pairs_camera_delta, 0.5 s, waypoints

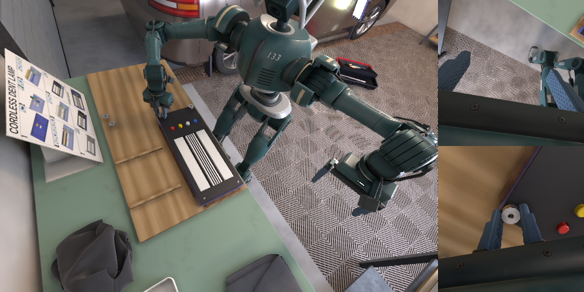R -256 -141 891, -12 56 82, 96 28 -6, 25. L 305 126 525, -12 56 82, -69 -64 34, 110. Base. Camera 1564, 12 -56 -82

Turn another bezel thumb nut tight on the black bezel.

R: position x=+0 y=+0 z=+0 rotation rx=-8.1 ry=+37.2 rz=+54.2 grip=-4 | L: position x=+0 y=+0 z=+0
